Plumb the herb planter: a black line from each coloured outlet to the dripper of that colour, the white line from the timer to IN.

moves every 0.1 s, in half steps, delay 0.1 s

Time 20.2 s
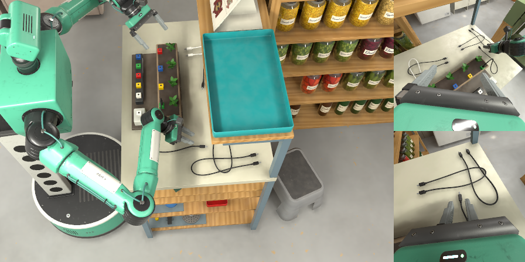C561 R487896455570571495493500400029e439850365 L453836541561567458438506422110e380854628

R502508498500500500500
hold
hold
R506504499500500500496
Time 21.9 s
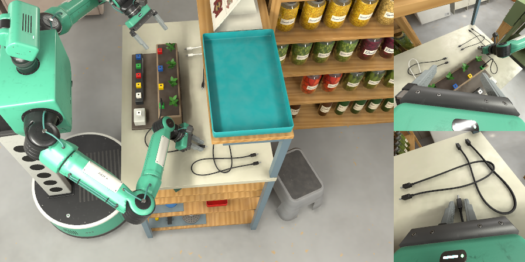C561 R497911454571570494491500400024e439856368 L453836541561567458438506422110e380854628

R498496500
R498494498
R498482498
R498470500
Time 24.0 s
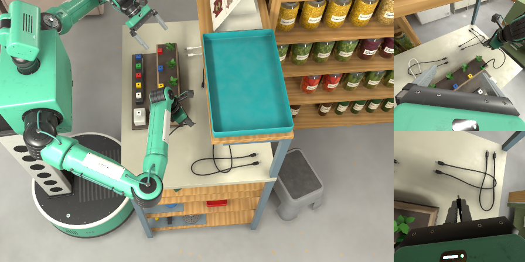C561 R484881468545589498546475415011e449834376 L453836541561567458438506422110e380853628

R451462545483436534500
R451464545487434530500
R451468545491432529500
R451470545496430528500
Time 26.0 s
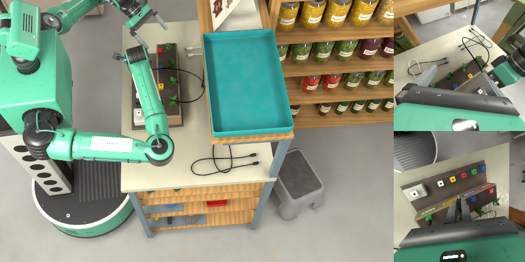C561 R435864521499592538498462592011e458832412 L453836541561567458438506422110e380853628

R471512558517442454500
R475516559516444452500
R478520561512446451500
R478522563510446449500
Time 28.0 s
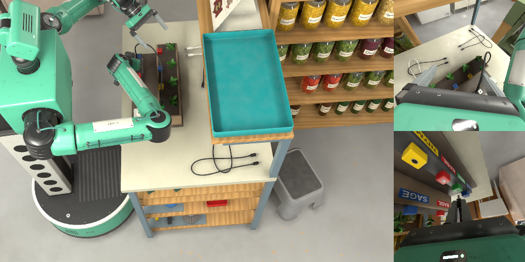C561 R423891556522572566405500532011e454839439 L453836541561567458438506422110e380854627

R498512498
R498512498
R498512498
hold
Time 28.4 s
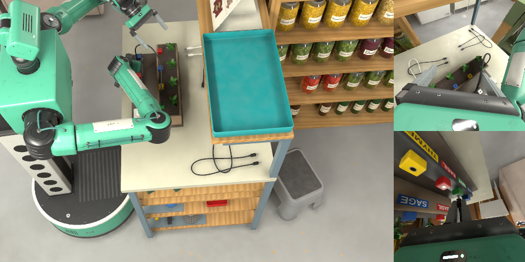C561 R423894556523572566405500532011e454841439 L453836541561567458438506422110e380853627

hold
R498506500
hold
R498506500
R498512500496500501500
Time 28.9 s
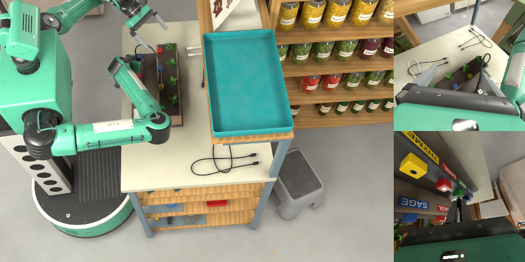C561 R423894556523572566405500532011e454841439 L453836541561567458438506422110e380854628

R498520500493500503500
R500528500489500504500
R500534500485500506500
R500530500493500503500
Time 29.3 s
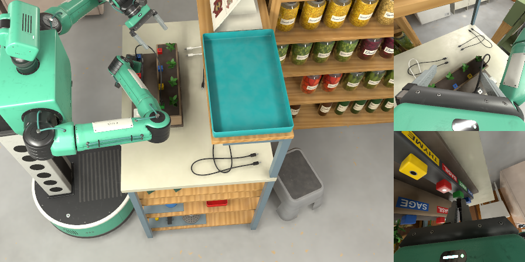C561 R423896556522574563405500532011e454841440 L453836541561567458438506422110e380853628

R498528498504500499500
R498528498509500497500
R499524496509500497500
R498516498500500500500
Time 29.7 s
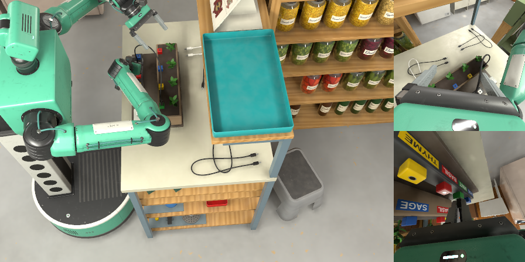C561 R423896556524569568405500533011e454844438 L453836541561567458438506422110e380854628

R498508498493500503500
R498500500
R498496498
R498494498
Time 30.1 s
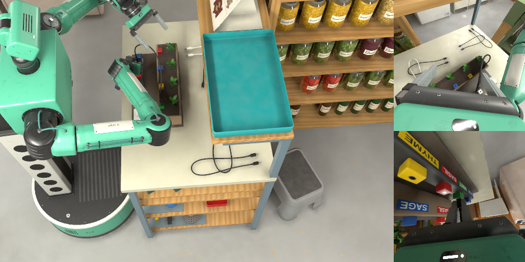C561 R423896556523570567405500533011e454843438 L453836541561567458438506422110e380854628

hold
hold
hold
R498494498500500500517 L506504503
R497492495 L515510508
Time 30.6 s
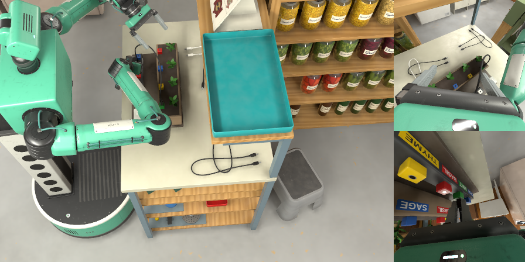C561 R423896556523571567405500532011e454843438 L453836541561567458438506422110e380854627

R492484485 L527520518
R488472470 L540530527
R482446449 L550536532
R477422428500502502500 L552540530
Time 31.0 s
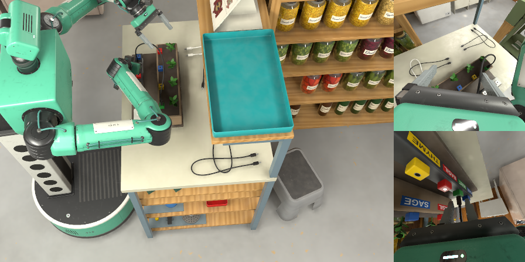C561 R422893553523571567405500533028e455841436 L459840545561567458438506422110e378855628

R480408418502512510500 L553542526
R487406417505526519500 L551546524
R501408417506538527500 L549546524
R513412419507546533500 L543542521
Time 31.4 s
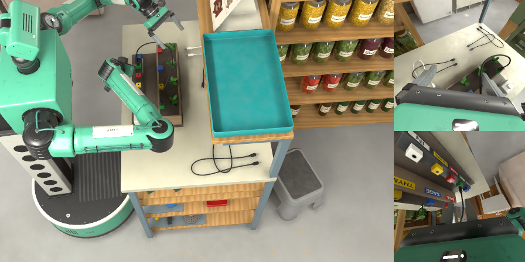C561 R418875537524571566409493541028e458832424 L471850552561567458438506422110e376859627

R520418420510550538500 L532532515
R527422419510552538500 L521520507
R535434416510554538500 L510508502
R542448415513556536500
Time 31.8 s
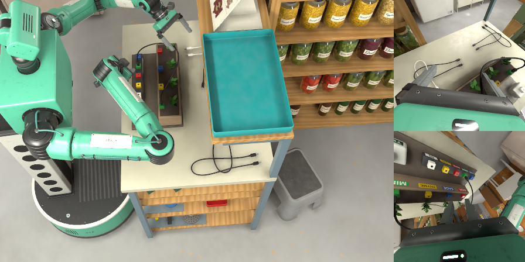C561 R423858520527574561433469567028e458828410 L478857556561567458438506422110e376862625

R548468412513558536500
R554482411513560536500
R556496414513560534500
R557506418515560533500
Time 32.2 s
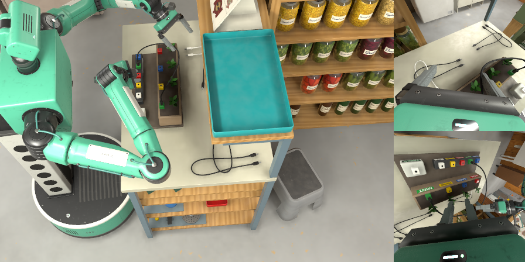C561 R433850502532577556477449583028e455830391 L479858556561567458438507422110e376863625

R559514420515562531500
R559520422515562531500
R557522422518562529500
R556524424518562527500
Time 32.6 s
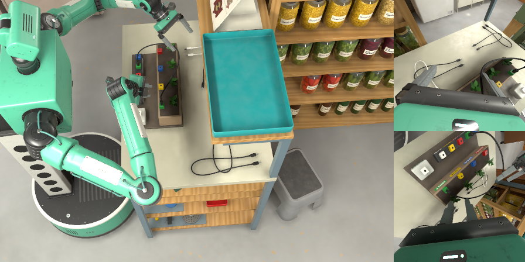C561 R445853486537579549526441576028e447836373 L479858556561567458438507421110e376863625

R560524424518564525500
R562524429519564523500
R565526431521564519500
R569528436523564520500
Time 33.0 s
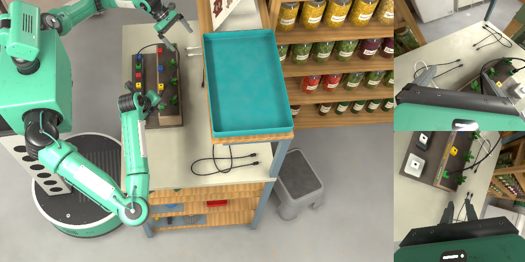C561 R459858470542580542567441545028e437842359 L479857556561567458438507421110e376863625

R572528440524564518500
R575530445524564516500
R580532452524564512500
R583534458526564512500
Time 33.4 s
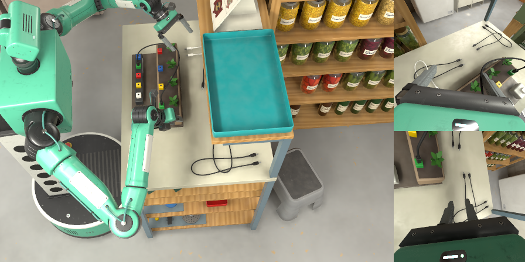C561 R474864457549580534586449498028e430847351 L479857556561567458438507421110e376863625

R588536465527562510500
R592538470527562506500
R593536476530560505500
R594536478530560503500
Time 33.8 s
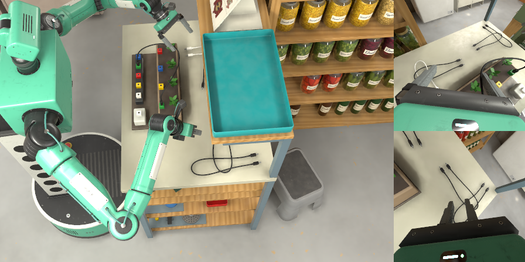C561 R493872450556579526578461451028e428853352 L479857556561567458438507421110e376863625

R598540481530558503500
R602542481532556501500e516536541
R604544482533554499500
R604546480531550497500
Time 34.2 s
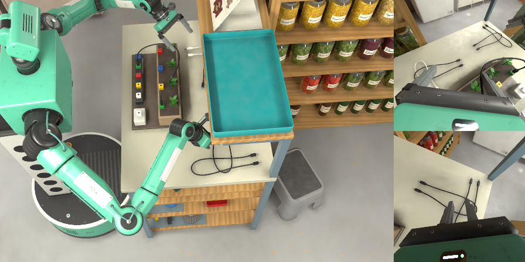C561 R514881445563576518549479416028e430861359 L479858556561567458438507421110e376863625

R600552483529546496500
R589556486525538496500
R562550493515522496500
R533536499505508497500
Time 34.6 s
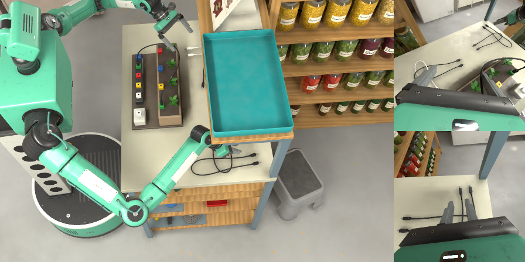C561 R536893441568572511518498402028e433869370 L479857556561567458438507421110e377863625

R512518502
hold
R498498502
hold
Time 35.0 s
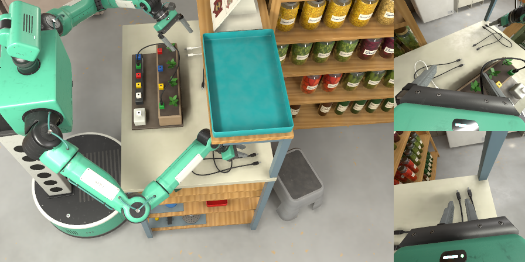C561 R541898441570571510514500401028e433871373 L479857556561567458438507421110e376863625

hold
hold
L496496499
L496496497
hold
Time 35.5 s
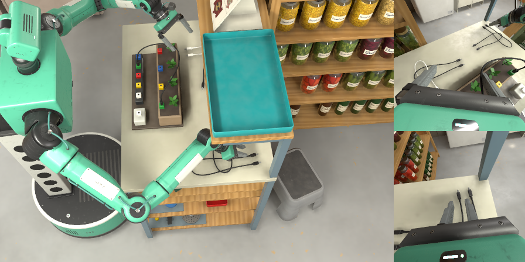C561 R540898441570571510514500401028e433871373 L479857556561567458438507421110e376863625

hold
hold
R510504502500500500496
R522514503500498500500
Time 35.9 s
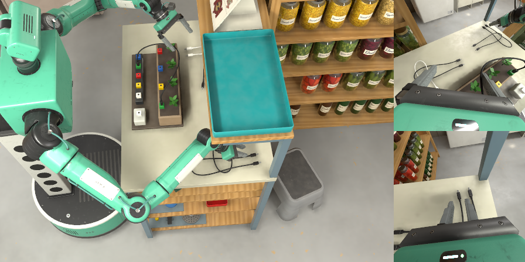C561 R541898441570571510514500401028e434871373 L478857555561567458438507421110e377863625

R537526508500496500500 L498498500
R545538509500496500500
R535544508
R520546503500498498500
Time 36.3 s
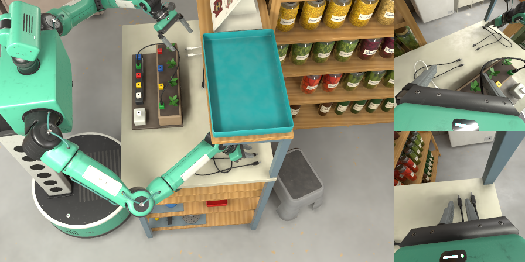C561 R549905443569571512517500401027e436872379 L478857556561567458438507421110e377863625

R506536501
R500522498
R498508500
R498506498
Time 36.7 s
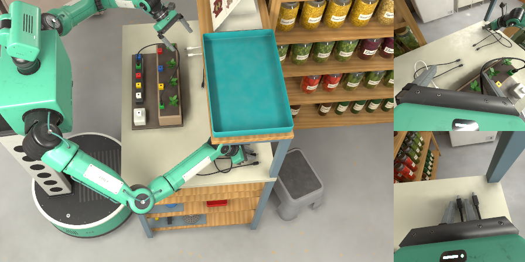C561 R551911443570570512517500402024e436874382 L478857555561567458438507421110e376863625

hold
hold
R498502498500500502476
R498498498
hold
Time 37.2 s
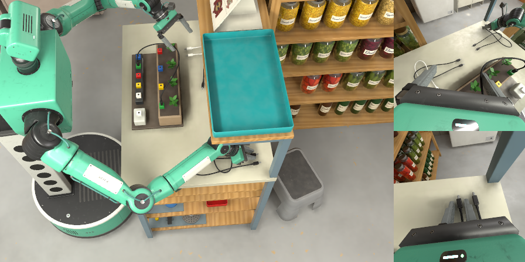C561 R551911443570570513518500402020e436874382 L478857556561567458438507421110e377863625

R498494498
R498484498
R498470500
R498458500
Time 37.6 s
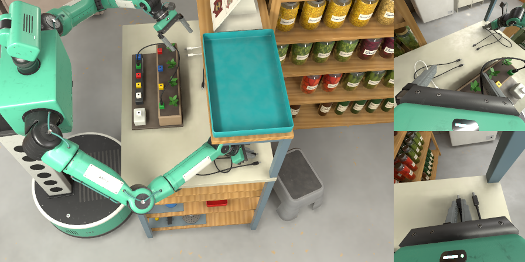C561 R551910443569571512517500402011e437873382 L478857555561567458438507421110e376863625

R498452500
R498466498
hold
hold
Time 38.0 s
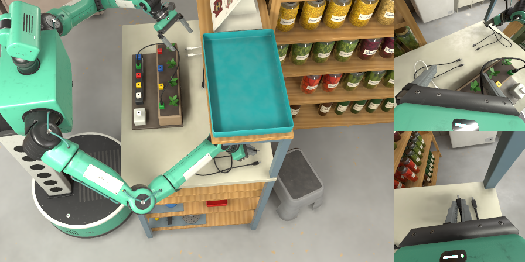C561 R551902443569571512517500402011e438871380 L478857556561567458438507421110e376863625

hold
R498480502
R491458503498498500500
R467434507488488498500
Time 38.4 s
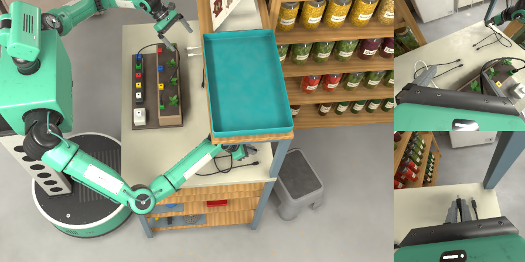C561 R551901443569571512517500402011e438870380 L478857555561567458438507421110e376863625

R438424511476476496500
R415426515468464495500
R402438519462456494500
R398450521458454494500
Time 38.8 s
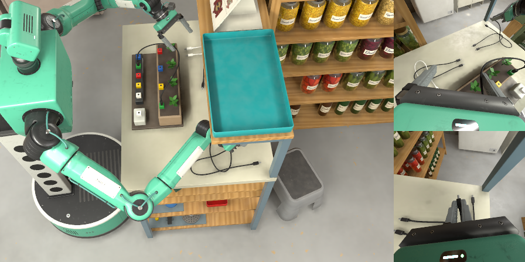C561 R537885446570571513536482409011e437865373 L478857555561567458438507422110e376863625

R397458522457452493500
R401462525455450491500e495458465
R403464527455450491500
R405468528453450493500
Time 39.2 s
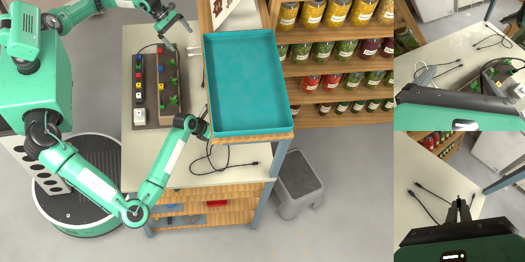C561 R516877451570570515561453437011e435857363 L478857555561567458438507421110e376862625

R404474530453448493500
R408476532453448491500
R408476534453448491500
R409478537453446491500
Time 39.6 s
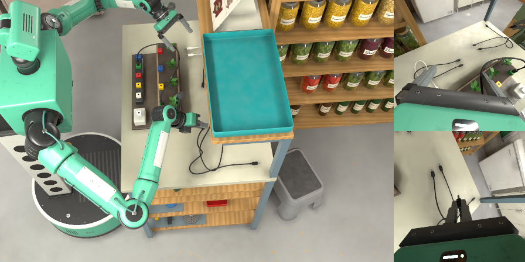C561 R497871458569571516572433482011e436850360 L478857555561567458438507421110e376862625

R409480537453446489500
R411482537453448489500
R411480537453448489500
R411480537453448489500
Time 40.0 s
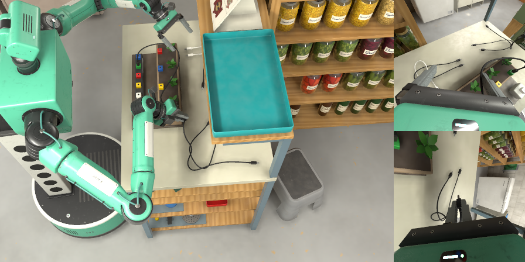C561 R478867465568571518563430533011e440843363 L478857555561567458438507421110e376862625

R411480537453448489500
R411482541453450487500
R412482547455450487500e543452575
R418482560455450487500
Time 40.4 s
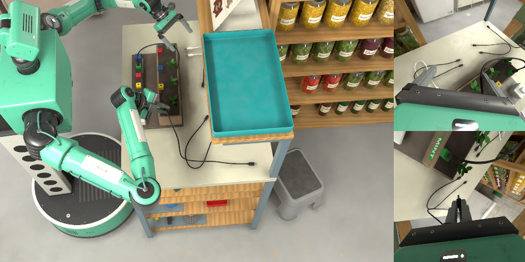C561 R459864474568571520536444574011e447836373 L478857555561567458438507421110e376862625

R428484574455450487500e545428616
R448490589457452487500e537412625 Le502502498
R470494599457452487500
R496502607459454488500
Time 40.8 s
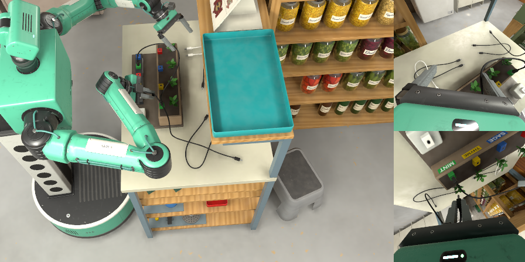C561 R446861491568570522500470596011e456821396 L478857556561567458438507421110e376862625

R518510608463458488500
R527532601469464489500
R525548587479472493500
R516552551488484496500
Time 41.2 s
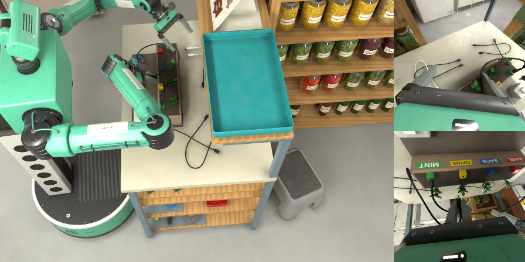C561 R450866513567571522471497596011e458812419 L478857556561567458438507421110e377862625

R505546517
R500526498
R499508496
hold
